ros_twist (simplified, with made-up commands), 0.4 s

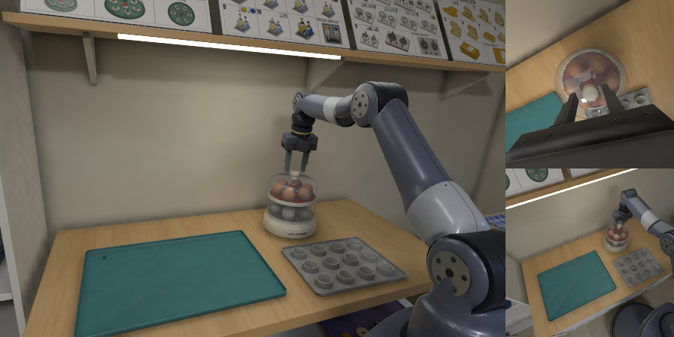R 681 -217 227, 11 -5 -99, -41 -91 0, 48. Base. Camera -58 563 540, 75 -60 -29, -61 -79 7

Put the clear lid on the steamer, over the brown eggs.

twist: {linear: {x: -0.113, y: 0.038, z: 0.126}, angular: {x: 0.00, y: 0.00, z: 0.00}}
gripper: {position: 0.070}
cmd_vel: {linear: {x: 0.000, y: 0.000}, angular: {z: 0.000}}
